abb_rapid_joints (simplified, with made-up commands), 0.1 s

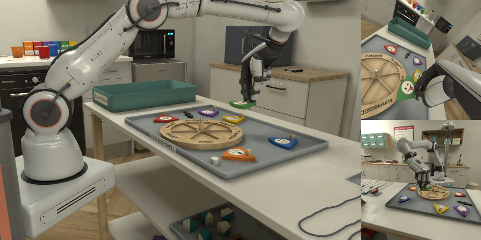R joints 48 40 57 3 105 -127, 583 -388 140, -3 1 -100, 73 69 -2, 3, tips 21 53 177, 34 78 178, 9 78 178, -14 59 83, -31 58 75. Torso joints 376. Base. Camera -505 -677 366, 85 44 -28, 46 -89 1
MoveAbsJ [48.0,39.9,56.8,3.0,104.9,-127.0], v10, fine, tool0;
g_MoveTo 3.4;
Set_thumb [21.2,53.2,176.8];
Set_index [33.7,77.5,177.9];
Set_middle [8.7,78.2,177.8];
Set_ring [-14.2,59.3,83.0];
Set_little [-31.1,58.3,75.3];
Set_torso [375.8];
Set_base [0.0,0.0,0.0];

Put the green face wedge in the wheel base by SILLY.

MoveAbsJ [47.8,32.7,68.2,1.7,105.7,-130.9], v500, fine, tool0;
g_MoveTo 0.0;
Set_thumb [22.1,58.1,175.4];
Set_index [32.9,74.8,176.9];
Set_middle [9.2,76.9,176.5];
Set_ring [-14.3,59.7,82.4];
Set_little [-30.6,58.6,74.7];
